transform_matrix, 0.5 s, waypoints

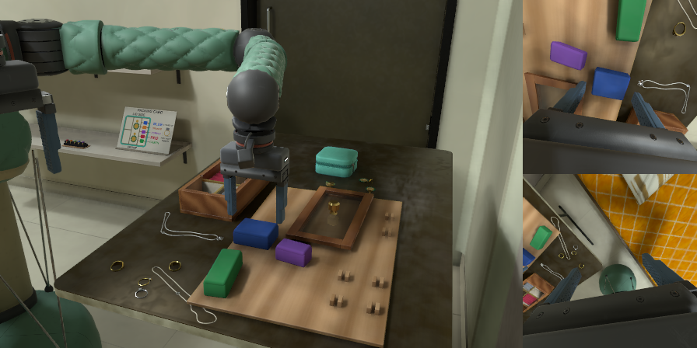R 773 -67 246, 0 0 -100, 0 -100 0, 110. L 787 315 66, 0 0 -100, -91 -41 0, 83. Camera 1320 -185 441, -66 64 -38, 70 72 -1
right matrix: 1.000 0.000 0.002 0.773 0.000 -1.000 0.000 -0.067 0.002 0.000 -1.000 0.246; gripper: 0.110
left matrix: 0.409 -0.913 0.002 0.787 -0.913 -0.409 0.002 0.315 -0.001 -0.002 -1.000 0.066; gripper: 0.083

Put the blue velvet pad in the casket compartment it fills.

right matrix: 1.000 0.001 0.003 0.772 0.001 -1.000 0.000 -0.068 0.003 0.000 -1.000 0.247
left matrix: 0.409 -0.913 0.005 0.787 -0.913 -0.409 0.002 0.315 0.001 -0.006 -1.000 0.063
